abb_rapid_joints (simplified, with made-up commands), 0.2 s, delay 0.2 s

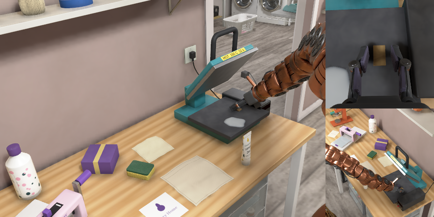R joints 2 22 29 15 -130 -9 -106, 731 -337 81, 74 2 -67, 3 -100 0, 42. Torso joints 585. Camera -3 600 726, 70 -52 -48, -63 -77 -8
MoveAbsJ [2.2,21.6,29.1,15.3,-130.3,-9.4,-105.8], v10, fine, tool0;
g_MoveTo 41.7;
Set_torso [584.7];

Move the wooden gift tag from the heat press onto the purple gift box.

MoveAbsJ [2.1,21.7,29.1,15.2,-130.2,-9.4,-105.7], v10, fine, tool0;
g_MoveTo 31.8;
